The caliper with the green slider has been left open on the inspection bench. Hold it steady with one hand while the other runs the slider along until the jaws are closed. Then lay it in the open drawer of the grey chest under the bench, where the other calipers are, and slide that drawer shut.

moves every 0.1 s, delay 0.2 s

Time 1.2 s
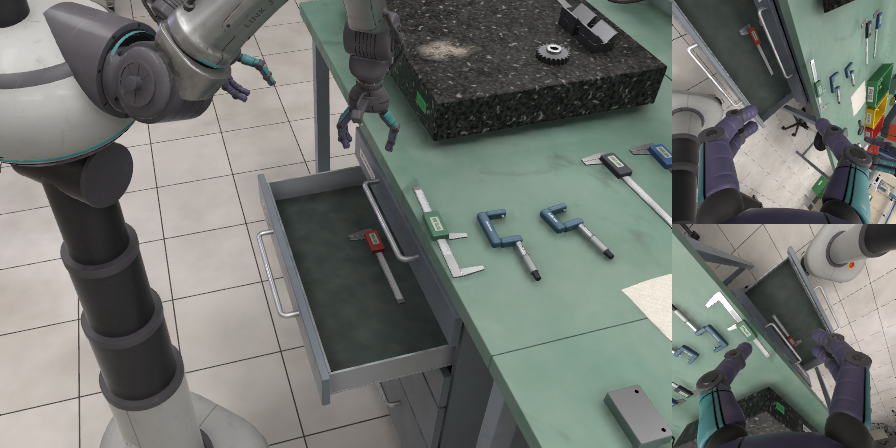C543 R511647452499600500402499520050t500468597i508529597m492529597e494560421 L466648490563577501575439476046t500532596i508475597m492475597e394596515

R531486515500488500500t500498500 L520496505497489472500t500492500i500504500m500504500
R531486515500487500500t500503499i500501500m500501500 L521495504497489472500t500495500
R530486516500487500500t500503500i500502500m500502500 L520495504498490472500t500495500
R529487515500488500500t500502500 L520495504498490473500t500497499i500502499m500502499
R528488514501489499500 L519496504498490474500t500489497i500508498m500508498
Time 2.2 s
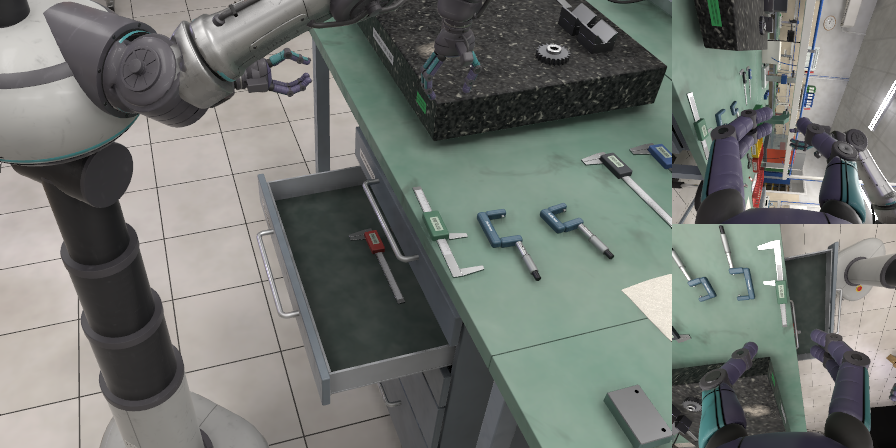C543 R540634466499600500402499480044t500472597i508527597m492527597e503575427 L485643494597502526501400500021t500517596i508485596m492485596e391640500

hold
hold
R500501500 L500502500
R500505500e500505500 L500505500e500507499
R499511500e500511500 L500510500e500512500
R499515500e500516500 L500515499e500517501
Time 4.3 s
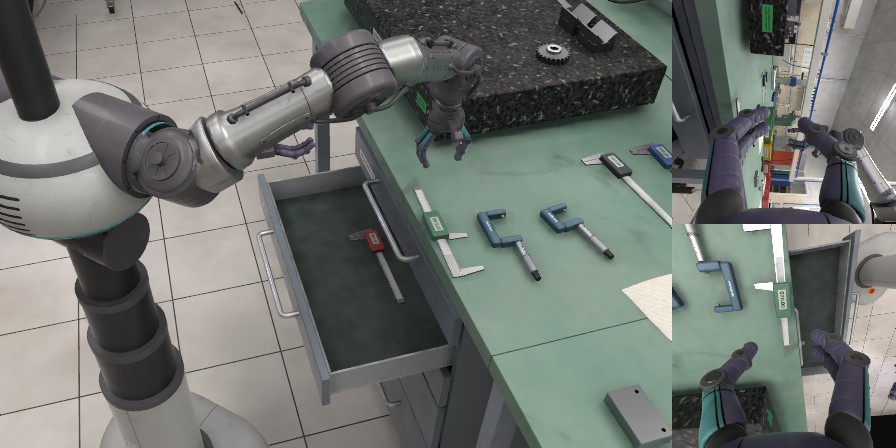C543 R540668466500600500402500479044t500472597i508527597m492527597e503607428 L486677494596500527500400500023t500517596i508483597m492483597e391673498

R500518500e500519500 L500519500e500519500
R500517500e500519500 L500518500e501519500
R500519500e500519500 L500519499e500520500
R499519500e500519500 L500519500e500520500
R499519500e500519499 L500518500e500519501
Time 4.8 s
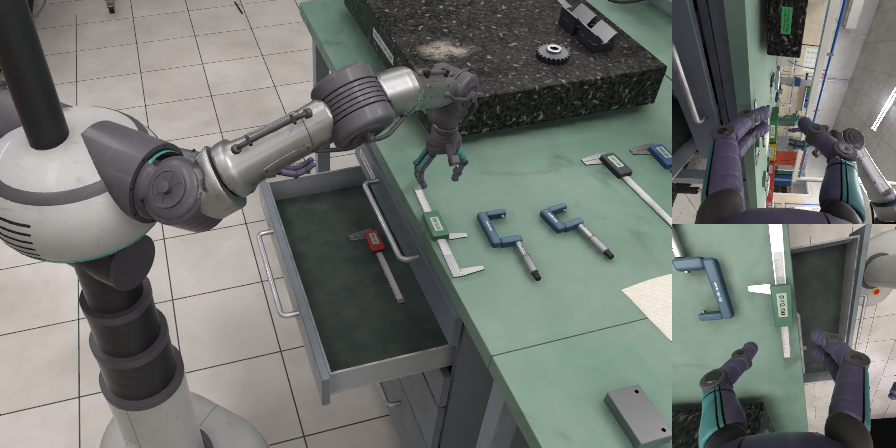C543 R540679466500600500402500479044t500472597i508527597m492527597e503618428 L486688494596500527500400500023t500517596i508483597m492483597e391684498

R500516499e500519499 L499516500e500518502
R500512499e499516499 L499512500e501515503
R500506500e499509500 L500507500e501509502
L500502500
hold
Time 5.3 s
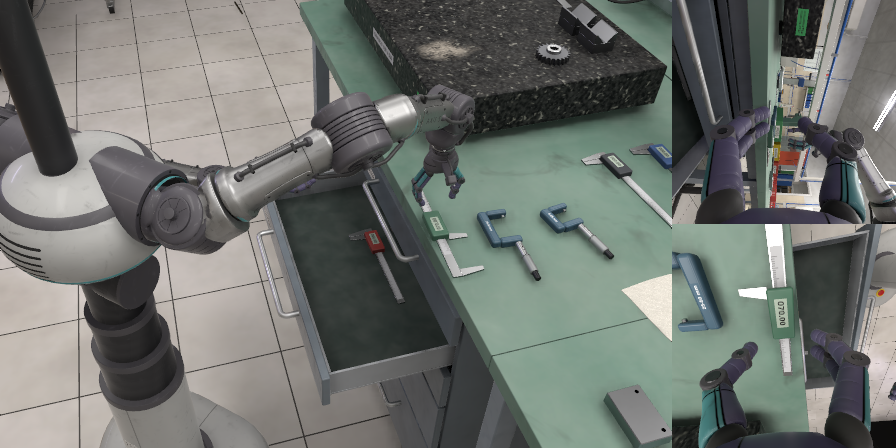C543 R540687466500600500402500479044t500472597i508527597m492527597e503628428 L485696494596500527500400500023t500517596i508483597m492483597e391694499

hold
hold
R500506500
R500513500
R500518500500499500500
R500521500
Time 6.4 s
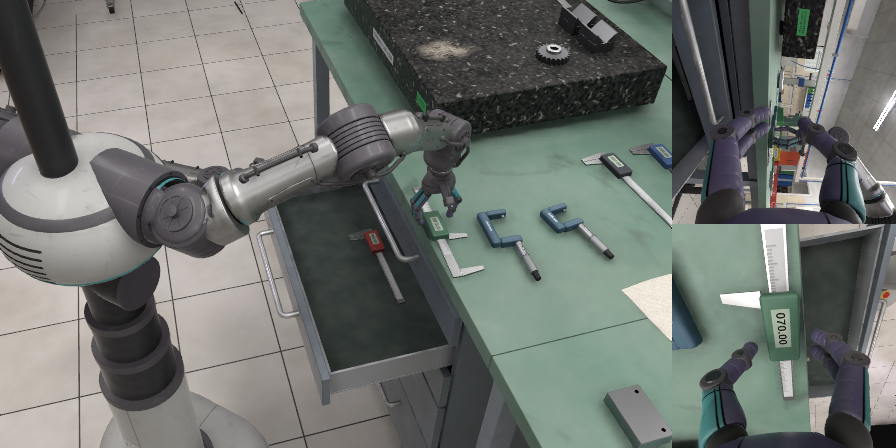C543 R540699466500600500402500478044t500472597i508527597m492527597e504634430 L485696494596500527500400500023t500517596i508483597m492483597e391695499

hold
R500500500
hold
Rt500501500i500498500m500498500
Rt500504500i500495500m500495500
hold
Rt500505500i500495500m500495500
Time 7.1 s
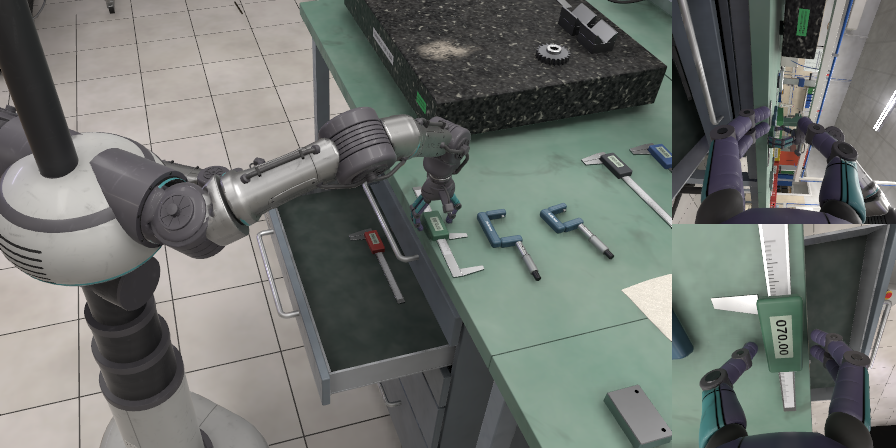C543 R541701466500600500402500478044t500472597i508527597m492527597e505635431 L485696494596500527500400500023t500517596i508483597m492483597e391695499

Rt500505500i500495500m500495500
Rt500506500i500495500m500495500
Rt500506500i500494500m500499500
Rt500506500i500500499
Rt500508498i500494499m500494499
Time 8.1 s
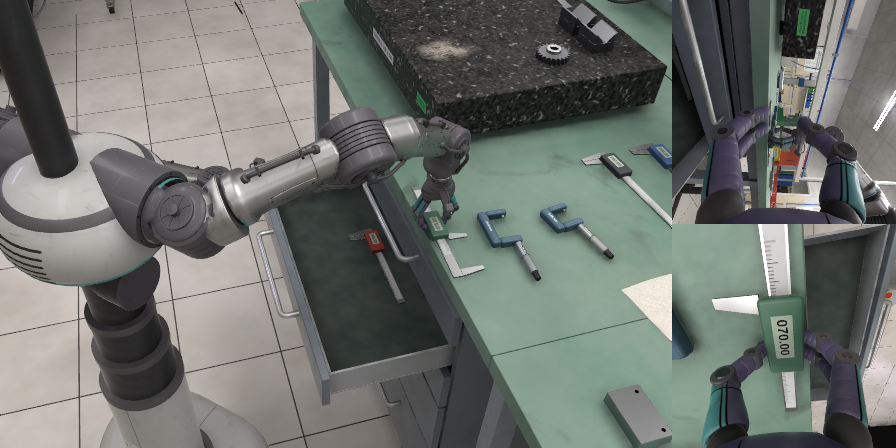C543 R541701466500600500402500478024t500483596i508518597m492519597e505635431 L485696494596500527500400500023t500517596i508483597m492483597e391695499

R493483498
R481476499499500499500i500471486m500473487
R468475503499499499500
R458485508499498500500
R454497512498498500500
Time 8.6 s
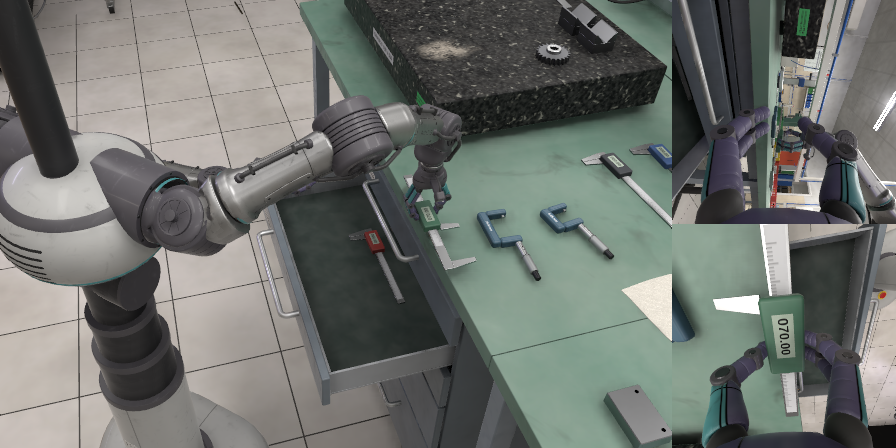C543 R532693466501600499402500478024t500484596i508519597m492519597e501625427 L486696494596500527500400500023t500517596i508483597m492483597e391695499

R452503514498498499500
R452504514498498499500
R456503512498498500500
R463503511498498500500
R474502508
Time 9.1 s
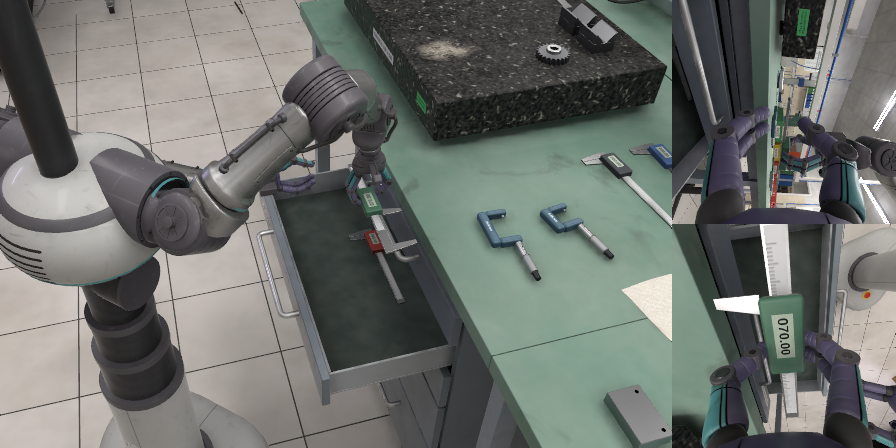C543 R510693473502600496403501474024t500484596i508519597m492519597e494617432 L485696494596500527500400500023t500517596i508483597m492483597e391695499

R484501504
R492500501
hold
hold
hold
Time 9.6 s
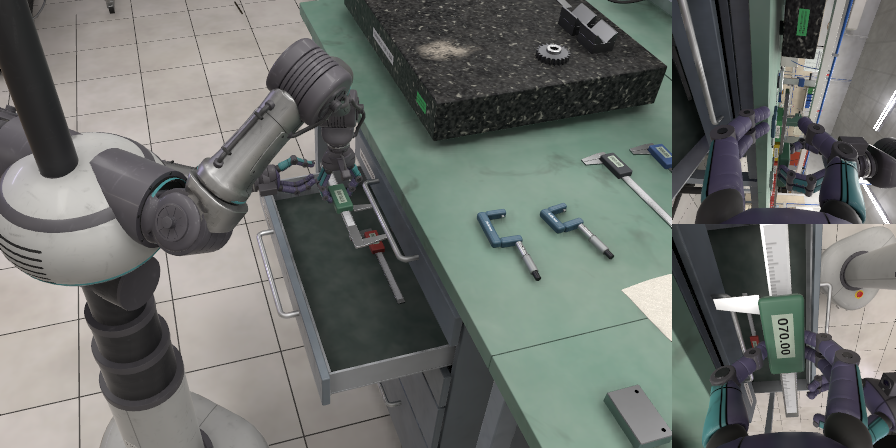C543 R499694476502600495404500473024t500484596i508519597m492519597e489614437 L485696494596500527500400500023t500517596i508483597m492483597e391695499

L507499501t500496500i500504500m500504500
L514499503501499499500t500494500i500505500m500505500
L515499503i500505500m500505500
L512499503t500494500i500506500m500506500
L507499501t500494500i500506500m500506500
L503500500t500494500i500506500m500506500
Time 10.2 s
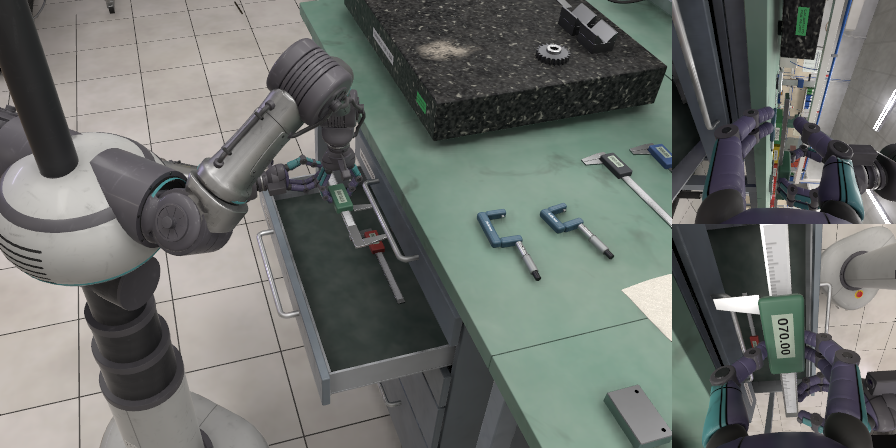C543 R499694476502600495404500473024t500484596i508519597m492519597e489614437 L490696495596499527499400499014t500513596i508487597m492487597e395694497

Lt500494500i500506500m500506500
Lt500494500i500506500m500506500
Lt500498499i500503499m500503499
Lt500486492i500510495m500510495
R501499497 Lt500476482i500519488m500519488
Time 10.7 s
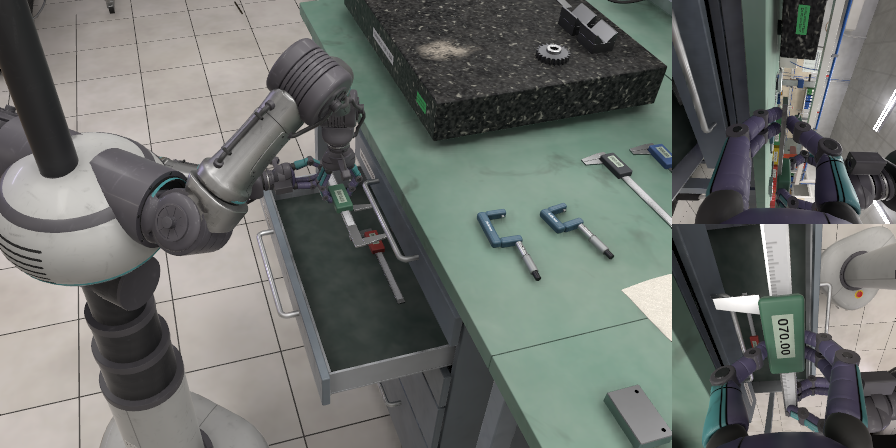C543 R499694476502600495404500473024t500484596i508519597m492519597e489614437 L492696496596499527499400499001t500506597i508494598m492494598e397694496

R502499493501500501500 Lt500471473i500524483m500524483
R504499487503500501500 Lt500472475i500523484m500523484
R506499482504500501500 Li500524484m500523484
R506499480504500501500 Lt500473476
R506499480504500501500
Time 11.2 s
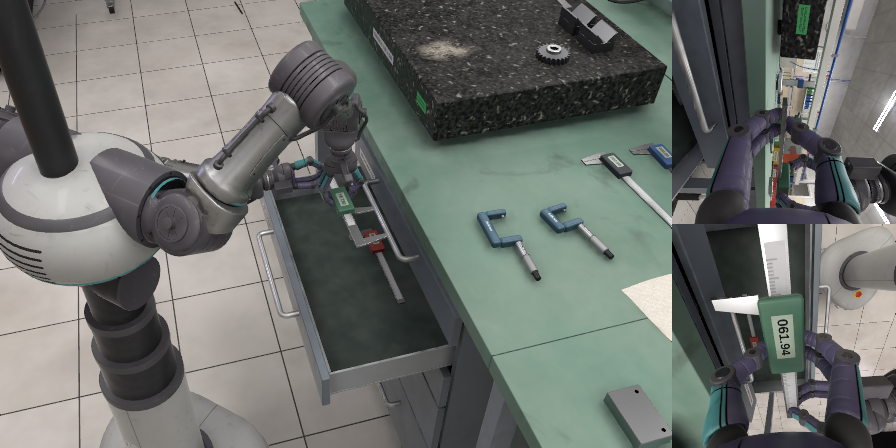C543 R500694473501600497404500473024t500484596i508518597m492519597e490614434 L492696496596499527499400499000t500504595i508495597m492495597e397694496

R506499481504500501500
R505500482503500501500
R504500484503500501500
R504499487503500501500
R503499491
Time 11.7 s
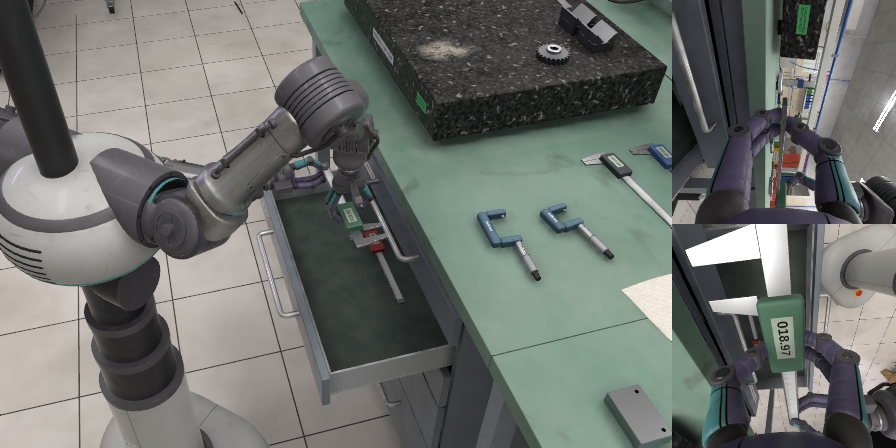C543 R503694463499600504404500472024t500484596i508518597m492519597e493613422 L492696496596499527499400499000t500504595i508495597m492495597e397694496

R501499495
R500499498
hold
hold
Rt500529482 Lt500484490i500513493m500513493
L500500500t500501500i500501500m500501500
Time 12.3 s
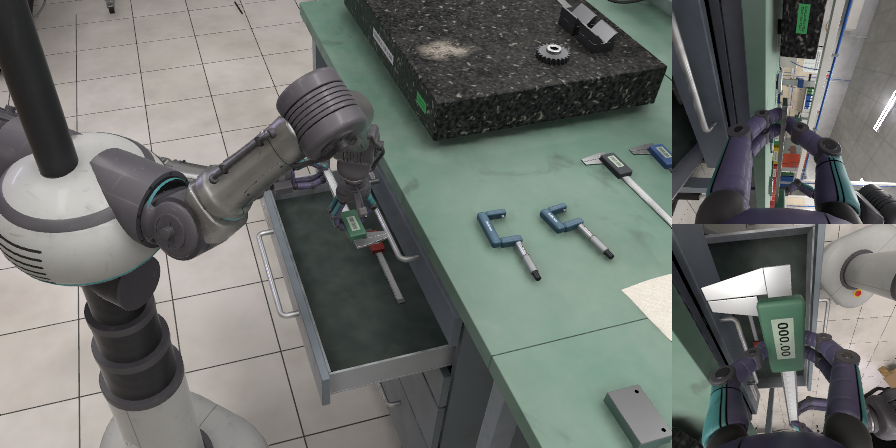C543 R504694459498600507404500472024t500484596i508518597m492519597e493613417 L492696495596499527499400499000t500504595i508495597m492495597e397694496

Li500499500m500499500
hold
Lt500499500i500499500m500499500
Lt500500499i500499500m500499500
R500499500501500500500 Lt500504499i500495499m500495499
L498499500t500509499i500492499m500492499
L489499500t500512500i500490500m500490500
R499501500 L479500501
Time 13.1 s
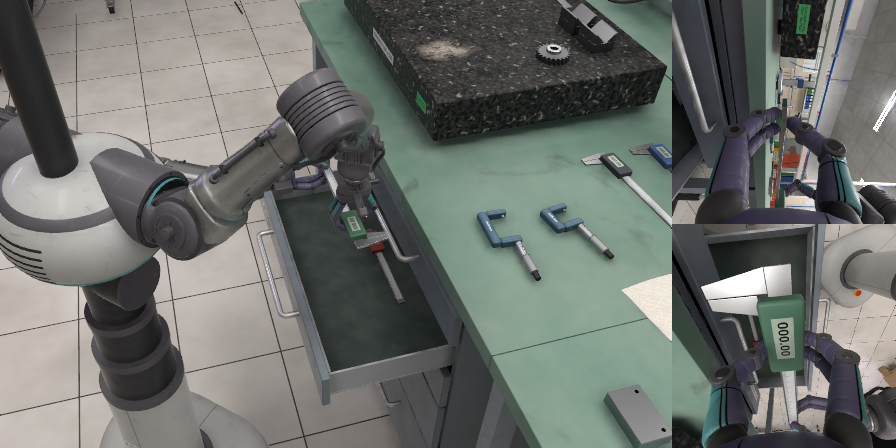C543 R505694458498600507404500472024t500484596i508518597m492519597e493613417 L492696495596499527499400499006t500508595i508491597m492491597e397694496

R499507500 L473500501
R499516499 L472500501
R498530499 L478500501
R498542499500500501500 L485500501m500499500
R498549500
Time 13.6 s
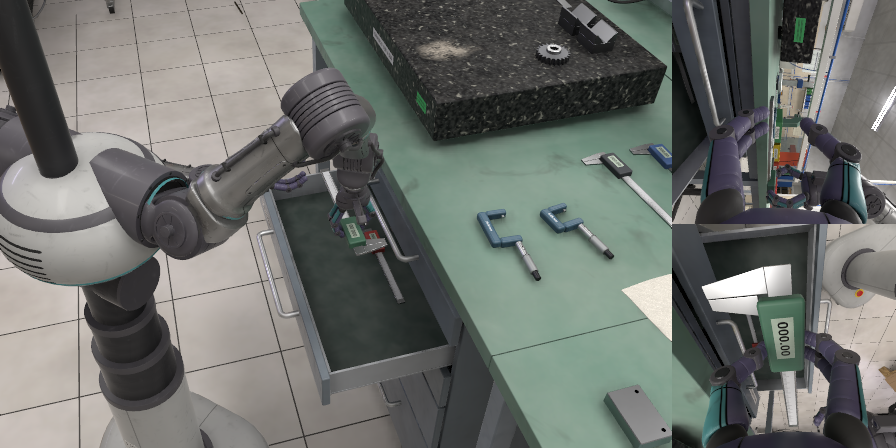C543 R504700458498600508404500472024t500484596i508518597m492519597e495614419 L480696496596499527499400499025t500519596i508482597m492483597e387695501

R497551499 L498500500
R497552499
R497552499500501500500
R497553499 L500499500
R498553499
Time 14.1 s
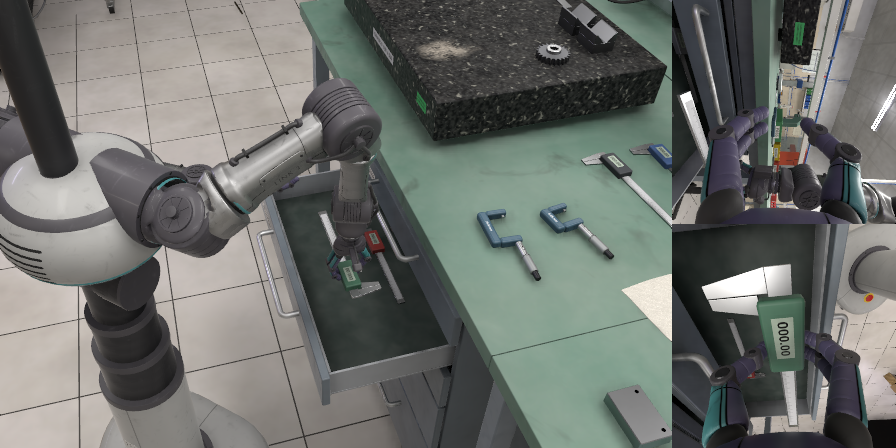C543 R503730458497600507404499473024t500484596i508518597m492519597e500633442 L478696496596499527499400499026t500519596i508482597m492482597e383696502

R499552500
R499550500
R499545499
R499537499
R500525500
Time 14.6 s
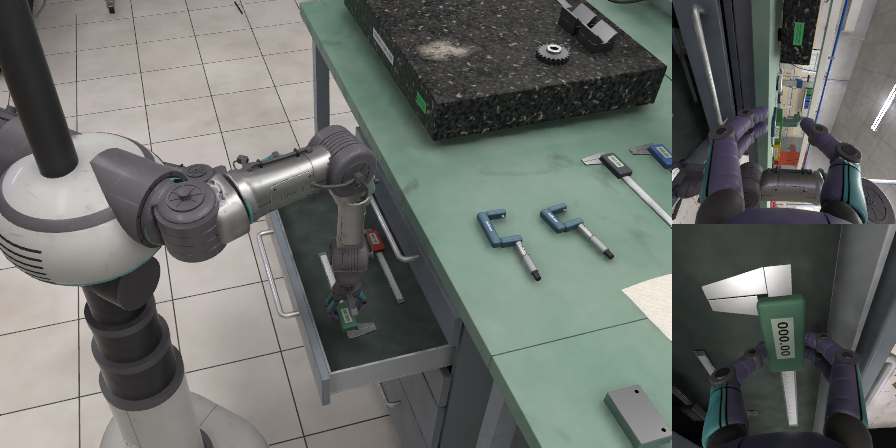C543 R502756458497600507404499474024t500484596i508518597m492519597e499655449 L478696496596499527499400499026t500519596i508482597m492482597e383696502

R500515500
R500509499
R500506500
hold
hold
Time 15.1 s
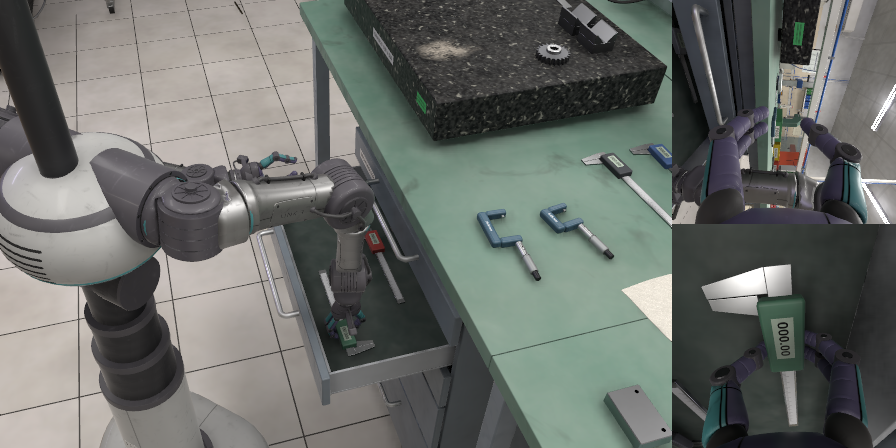C543 R502767458497600507404499474024t500484596i508518597m492519597e499669447 L478696496596499527499400499026t500519596i508482597m492482597e383696502

R500501500t500524488i500477491m500479492
R500502500t500509497i500492498m500492498
Rt500499500i500500501m500501500
Ri500501501
Rm500501500
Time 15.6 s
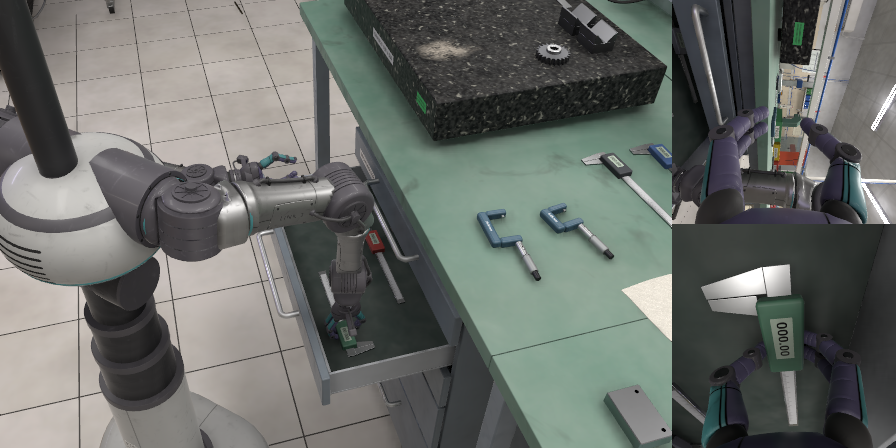C543 R502768458497600507404499474025t500482596i508518596m492519597e499670446 L477696496596499527499400499026t500519596i508482597m492482597e383696502

Rt500501500i500502501m500501500
Rt500498500i500504501m500503500
R499500500t500493500i500509501m500506500
R499493499t500491500i500511500m500506500
R498483499i500512500m500504500
R497468500t500497500i500503500
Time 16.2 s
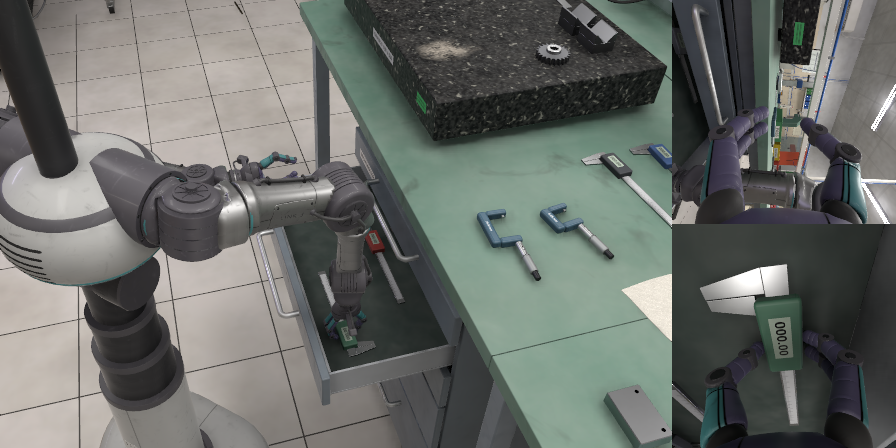C543 R502767458497600507404499474035t500477596i508522597m492523597e499670446 L478696496596499527499400499026t500519596i508482597m492482597e383696502

R495458498i500499500
R488456495500500498500i500497500
R480459492500500495500
R470472487501500490500e445484543
R461487482502501486500i500499500e437506540
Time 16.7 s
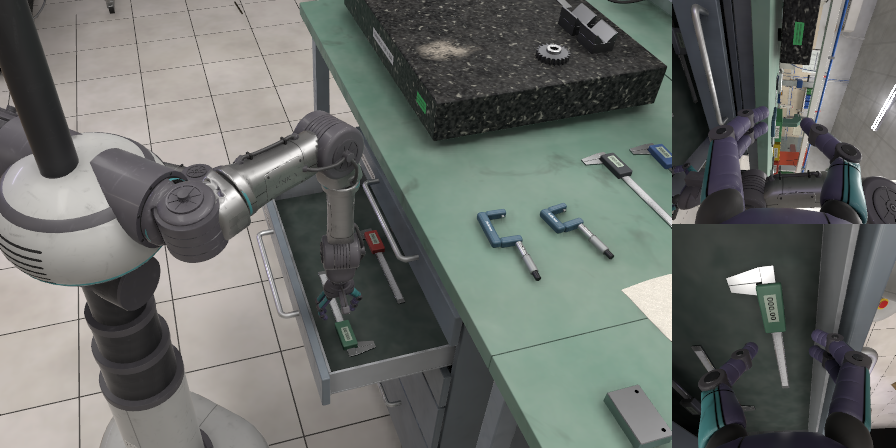C543 R498748457499600507404501473043t500472596i508527597m492526597e495652455 L478696496596499527499400499026t500519596i508482597m492482597e383696502

R457495480502501484500e436519531
R456499480502500483500e444524519
R456503480503500481500e454529510
R460508481503500479500e470537501
R473517486504501478500e485545494
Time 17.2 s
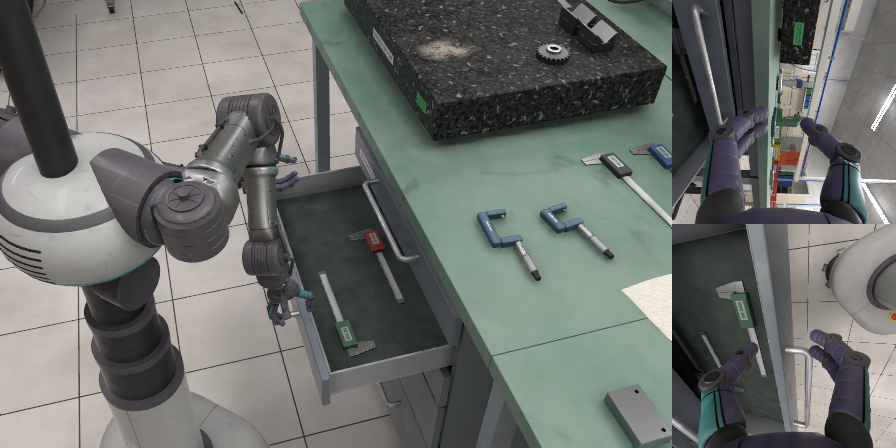C543 R476743447527596511408529474043t500473596i508527597m492526597e463654474 L478696496596499527499400499026t500519596i508482597m492482597e383696502

R487526493506501477500e491549489
R497532498507501476500e494552482
R502534500507501476500e499550477
R509531502506500479500e506544474
R515527504505500482500e510535475
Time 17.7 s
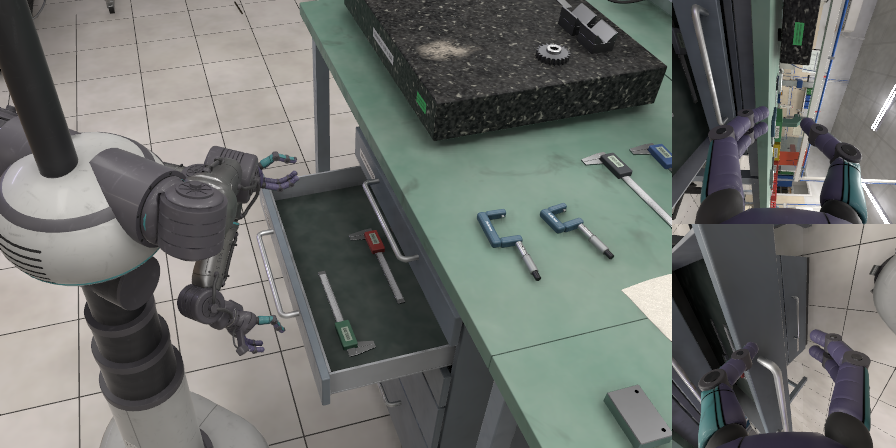C543 R467755443564575518428567480043t500473596i508526597m492526597e454679470 L477696496596499527499400499026t500519596i508482597m492482597e383696502

R517516504503500489500e513520483
R515505504e512505494
R509501503501500500500
hold
hold
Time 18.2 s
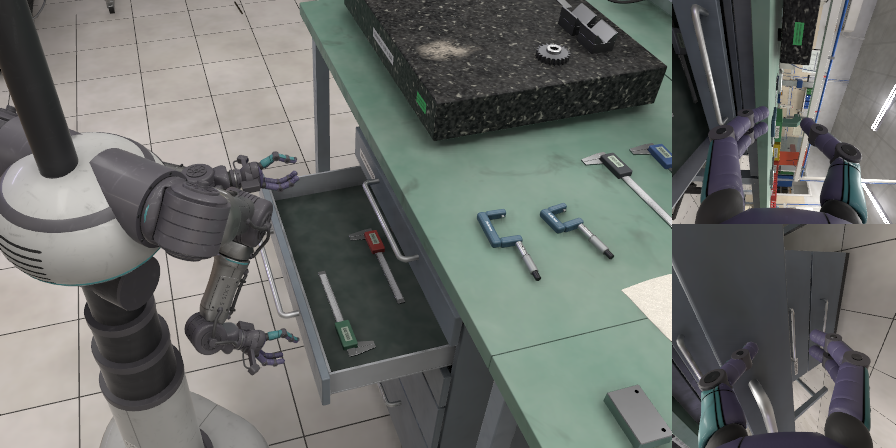C543 R475764445579557522445582484043t500473596i508526597m492526597e458693460 L478696496596499527499400499026t500519596i508482597m492482597e383696502

hold
R503499501
R508499503
R516499505
R524499507
R534500510
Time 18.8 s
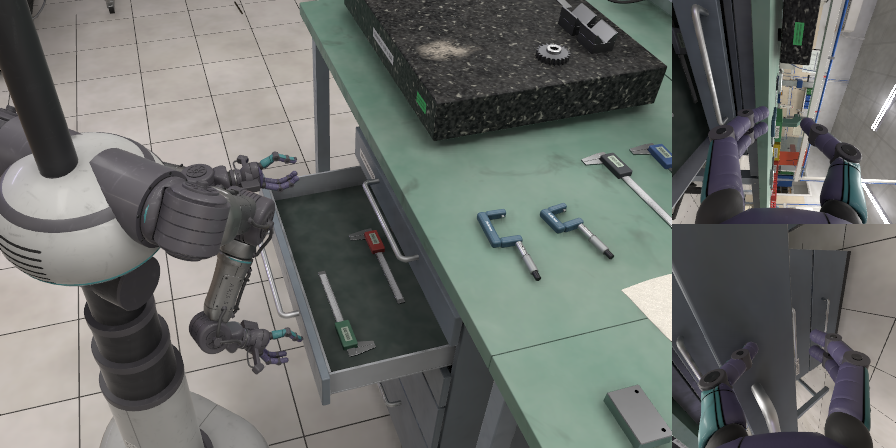C543 R477764445579558522445582484043t500473596i508526597m492526597e460693460 L478696496596499527499400499026t500519596i508482597m492482597e383696502

R542500513t500495501
R545500514t500493502
R546500514t500491502
R546500514t500490502
R547500514t500489502
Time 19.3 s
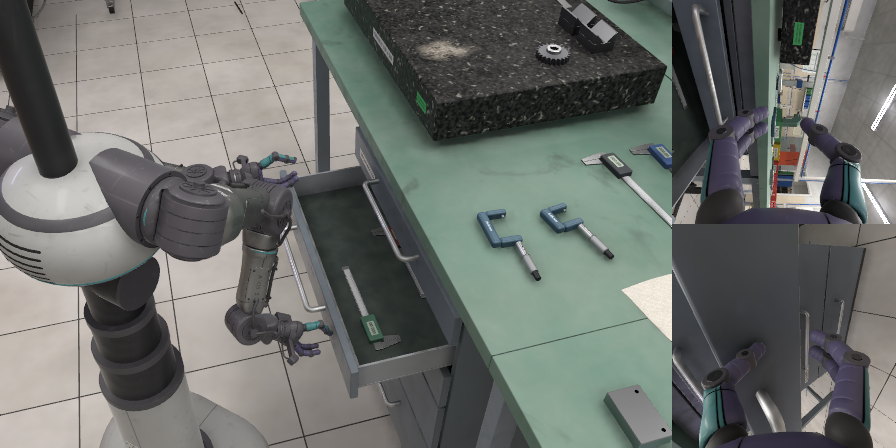C543 R494764450579557522445582484036t500479595i508526597m492526597e468688461 L477696496596499527499400499026t500519596i508482597m492482597e383696502

R546499514t500488501e514495496
R546499514t500488501e509498496
R544499513t500487501e507501495
R541499512t500486501e507504494
R531499509t500485500e505504494
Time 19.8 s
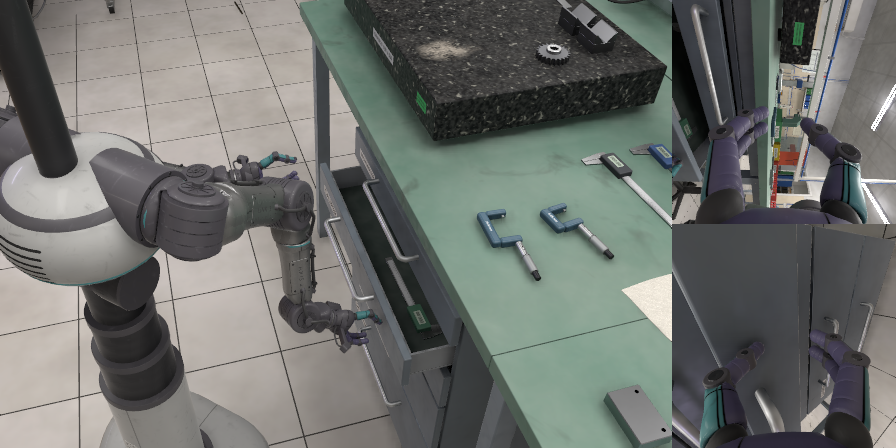C543 R520764457579558522444582484038t500478596i508526597m492526597e477686459 L477696496596499527499400499026t500519596i508482597m492482597e383696502

R521499506t500485500e503503495
R514499505
R512499504
R512499504
R512499504
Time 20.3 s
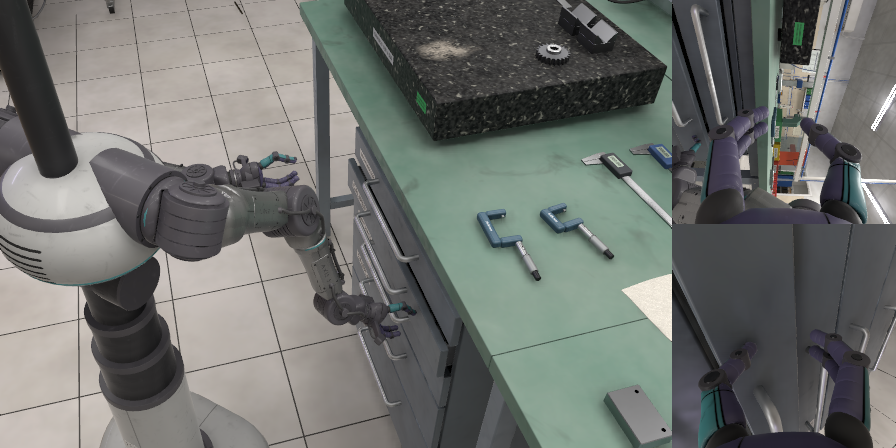C543 R531764461579558522444582484044t500471596i508526597m492526597e478687457 L477696496596499527499400499026t500519596i508482597m492482597e383696502

R510499503t500492499e500504497
R509500503t500494499e498505498
Rt500494500
hold
hold
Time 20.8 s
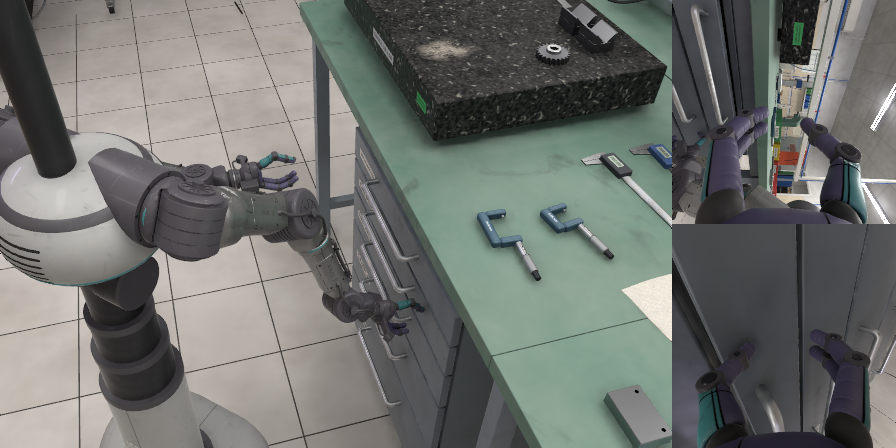C543 R535764462579557522445582484044t500471595i508526597m492526597e478689455 L477696496596499527499400499026t500519596i508482597m492482597e383696502

Rt500493502
R505501501t500493502
R499499500t500493502
R490497497
R479493494
R470490491t500501500
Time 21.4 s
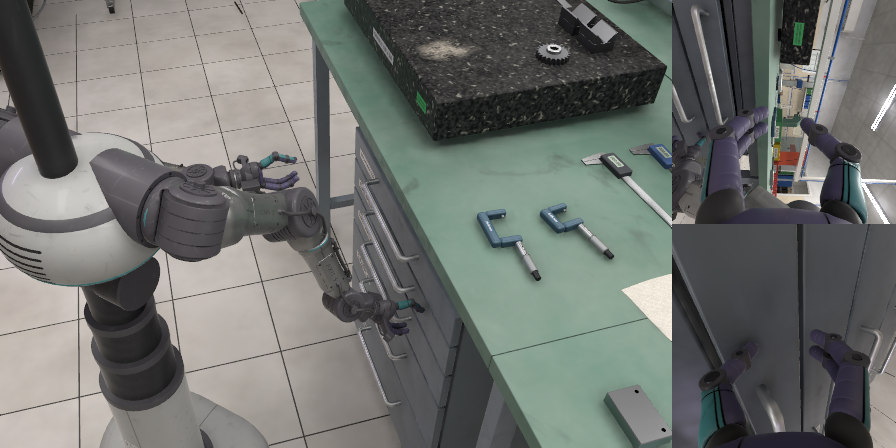C543 R535763462579557522445582484045t500471596i508526597m492526597e478688456 L478696496596499527499400499026t500519596i508482597m492482597e383696502

R467489491t500505500
R469490491t500506499
R477492493
R486495496
R493498498t500501500
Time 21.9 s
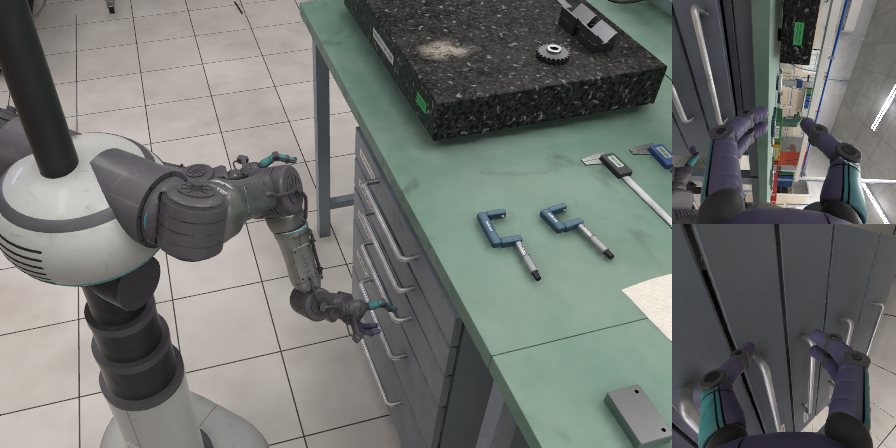C543 R519758457579558522445582484044t500471596i508526597m492526597e471683464 L477696496596499527499400499026t500519596i508482597m492482597e383696502

hold
hold
hold
hold
hold
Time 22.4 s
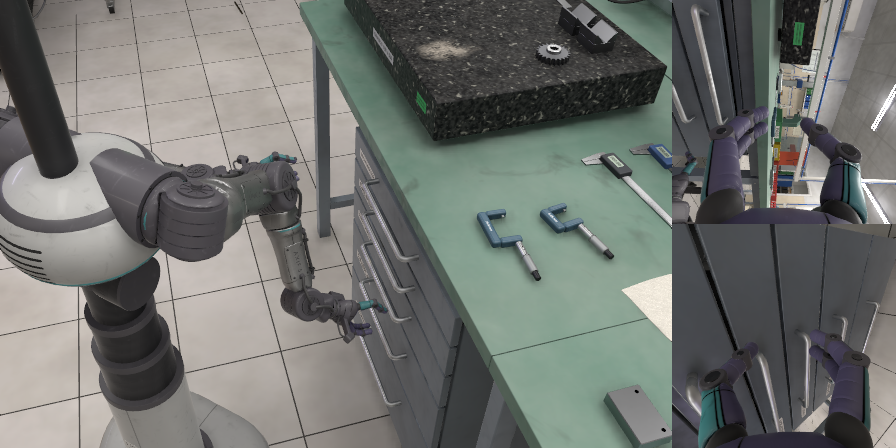C543 R516758457579558522445582484042t500473596i508526597m492526597e469682465 L478696496596499527499400499026t500519596i508482597m492482597e383696502

hold
hold
hold
R500499500
hold
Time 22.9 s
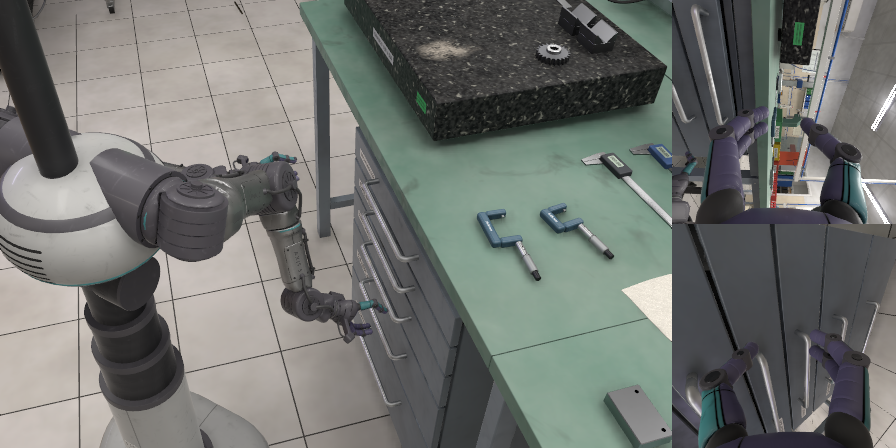C543 R516758457579558522445582484042t500473596i508526597m492526597e469682465 L478696496596499527499400499026t500519596i508482597m492482597e383696502

hold
R500500500
done
